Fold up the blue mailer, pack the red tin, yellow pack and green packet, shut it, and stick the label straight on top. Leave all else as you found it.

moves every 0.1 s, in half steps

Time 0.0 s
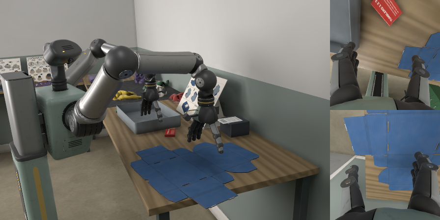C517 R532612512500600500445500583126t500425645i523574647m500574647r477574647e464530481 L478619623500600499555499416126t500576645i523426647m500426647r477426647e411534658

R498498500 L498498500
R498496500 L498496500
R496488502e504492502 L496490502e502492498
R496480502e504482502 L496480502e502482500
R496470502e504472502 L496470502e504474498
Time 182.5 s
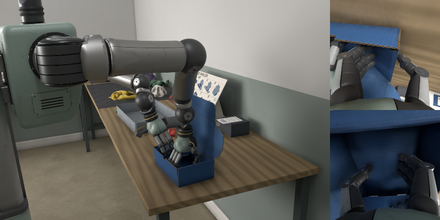C517 R514646528499600500408499460059t500461645i523537646m500537646r477538647e515527470 L494636554534594492467519592050t500538645i523464647m500470647r477469646e413550605

L501510506511496505500t500500499i500501500m500505500r500505500
L499510506511496505500t500500499m500505500r500505500
L499508506510496503500m500501500r500505500
L499508508510498503500r500505500
Rm500503500 L499508508511498505500r500505500
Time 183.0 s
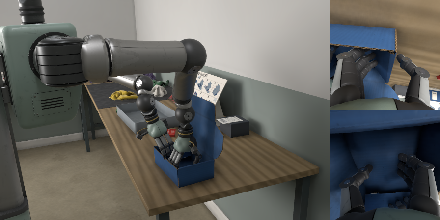C517 R514646528499600500408499460059t500461645i523537646m500537646r477538647e515527470 L494638555531595502464510593049t500538645i523464647m500470647r477476646e418550602

L501506506511496505500r500504500
Rt500494501 L501506506509496505500r500499500
Rm500503501r500498501 L499508506509496505500t500494499i500503499m500504499r500502499
L499508506510496503500
Ri500503501 L502504502506498503500
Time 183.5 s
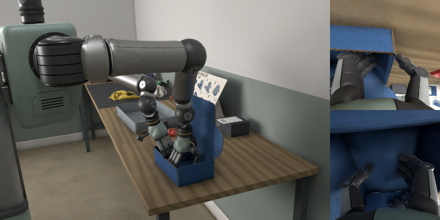C517 R514646528499600500408499460060t500461645i523537646m500538646r477538646e515527470 L493640556527596511461500592044t500534644i523466646m500472646r477477646e424550599

L502502502t500496500i500503500m500504500r500503500
L500500504494500497500t500497500m500504500r500504500
Rm500502501 L497498508487500494500t500497500i500503500m500505500
L497496510485500494500t500497500i500503500m500505499r500504500
L497494508487500494500i500503500r500505499
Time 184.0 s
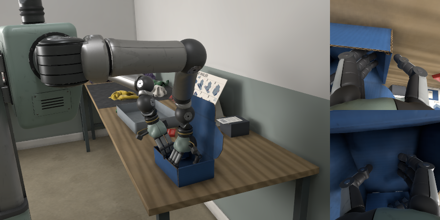C517 R514646528499600500408499460060t500461645i523537646m500538646r477538646e515527470 L493639557530595504461509592038t500530644i523469646m500473647r477477647e419550602

L499496506490500497500t500497500i500503500m500506499r500506499
Rt500494502 Lr500506499
Lt500498500i500502500r500506499
Li500502500m500505499r500506499
hold
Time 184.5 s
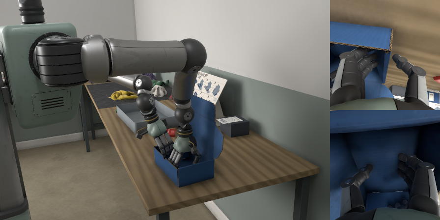C517 R514646528500600500408500460059t500461645i523538646m500538646r477538647e515527470 L493639557531595501462512592034t500527644i523471646m500476647r477479647e416550603

Rm500501501
hold
Rt500493500
hold
hold
hold
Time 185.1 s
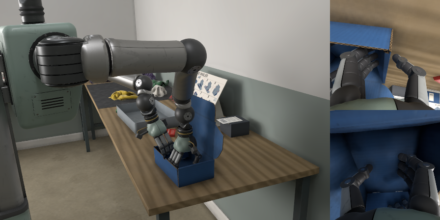C517 R514646528499600500408499460060t500461645i523537646m500538647r477538647e515527470 L493639557531595501462512592033t500527644i523472646m500476647r477479647e416550603

Lt500497500i500502500m500506499r500507499
Ri500504501 Li500503500
L500500502t500496499i500504500m500507499r500508498
L502502500t500495499i500504500m500507499r500509498
L502504498t500494499i500504500m500508499r500509498
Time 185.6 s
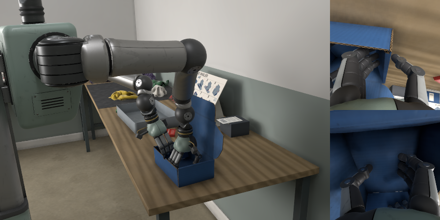C517 R514646528499600500408499460060t500461645i523538646m500538647r477538647e515527470 L493639557531595501462512592026t500523643i523475646m500479646r477482647e416550603

Rm500500501 Lt500494499i500504499r500509498
Rt500494500i500504501 Lt500493499i500504499m500507499r500509498
Ri500504501 Lt500493498i500505499m500507498r500509497
Ri500504502 Lt500492498i500505499m500508498r500510497
Lt500492497i500505499r500510497
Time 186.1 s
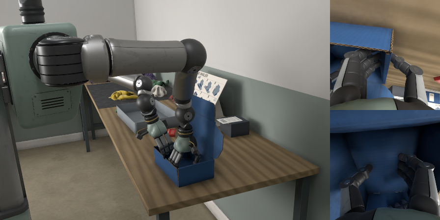C517 R514646528499600500408499460060t500460644i523538646m500538647r477538647e515527470 L493639557531595501462512592017t500519643i523481645m500484646r477486647e416551603

Rt500495501 Lt500491497m500508498r500511497
Lt500490497
Lt500489496i500504499m500509497r500512496
L500500500500498500500t500487496
Rt500496501 Lt500486495i500505499m500510497r500513495
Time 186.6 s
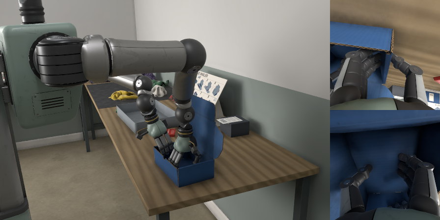C517 R514646528499600499408499460060t500460645i523537647m500538647r477538647e515527471 L493639557531595501461512591015t500519643i523483645m500486646r477487647e416551603

hold
Lt500484494i500505499m500511497r500514495
hold
Ri500504501 L502502500t500482493i500506499m500511496r500515495
Rt500496501 L502504502
Rm500499501 Lt500481492i500506498m500512495r500516494
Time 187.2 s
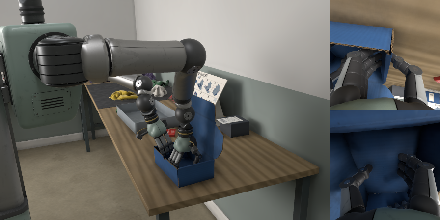C517 R514646528499600499408499460060t500460645i523537647m500538647r477538647e515527471 L493639557531595501461512591014t500518643i523484646m500486647r477488648e416551603

hold
Rt500497501i500505501 Lt500479491i500507497m500513495r500517493
Rr500499500
Lt500478489i500507497m500514494r500517492
L502500504498500500500
Rr500498500 L502498504496500498500t500477489i500508497r500518492
L502496504494498497500
L502492502494498497500
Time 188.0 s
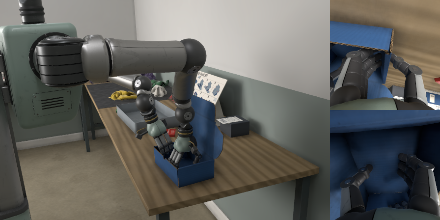C517 R514646528499600499408499460060t500461645i523538647m500539647r477538646e515527471 L493639557533595498462515591014t500518643i523485645m500486647r477488648e414551604

L502492502496498498500
Rm500498501 Lt500477489i500509497m500515494r500519491
hold
hold
hold
Rm500497500 L502494502491500495500
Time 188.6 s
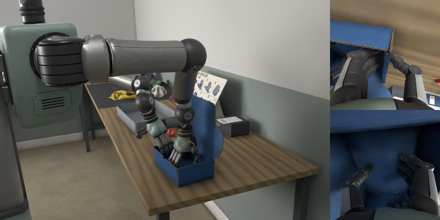C517 R514646528499600499408499460060t500461645i523538647m500539647r477538646e515527471 L493639557533594496462518591013t500518643i523485645m500487647r477488648e413551605

Ri500504500 L502496502483500492500
Rr500497500 L502496502481498492500
Rr500497501 L502496500481498492500
Ri500504501m500497501 Li500506497r500520490
Rt500497500
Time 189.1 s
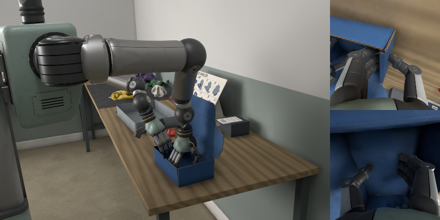C517 R514646528500600500408500460060t500461645i523538646m500538646r477538646e515527470 L493639558539591484463531587008t500515643i523489644m500490646r477490647e404552607

L504496496498500498500i500502499
Rm500496501
Lt500479490i500505499m500509496r500518492
hold
Rt500497501
Li500503499
R498524496t500500501i500500501r500497501
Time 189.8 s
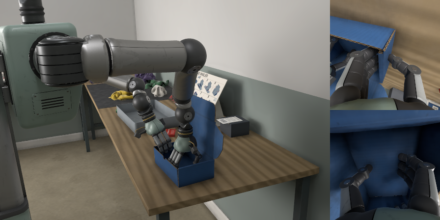C517 R514646528499600500408499460060t500460645i523538646m500538646r477538646e515527470 L493639558539591483464532588004t500514642i523493643m500492645r477492647e404552607

R500500498506504499500t500505501i500495501m500494501r500494501 L502498496
R502470498512506501500t500509500i500492500m500491500r500492500 L502500498
R502440500518510502500t500512500i500489500m500490500r500490500 L500502500
R498424500526516505500t500512500i500488500m500489500r500489500 L494500497500498500500i500507496
R496424504537524508500t500505499i500497499m500497499r500497499
